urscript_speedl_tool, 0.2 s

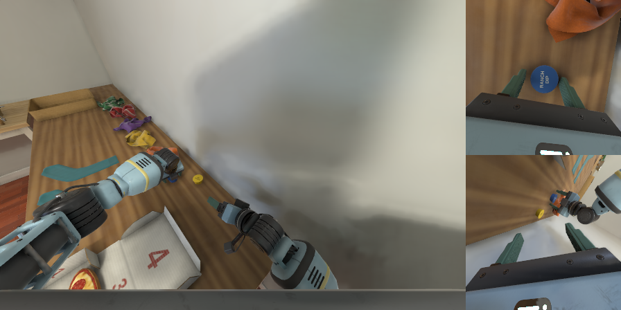R -42 499 304, -59 44 67, -70 -70 -15, 85. L -310 614 527, -24 91 33, 81 -1 59, 67. Base. Head 0 41. Camera 637, 0 66 75, 100 0 0

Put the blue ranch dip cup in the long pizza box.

speedl(in_tool([0.000, 0.000, 0.000, 0.00, 0.00, 0.00]), a=5) # right
rq_move(58) # right
speedl(in_tool([0.008, 0.004, 0.026, 0.00, 0.00, 0.00]), a=5) # left
rq_move(124) # left
set_base([0.000, 0.000, 0.00])
set_head([0.00, 0.00])
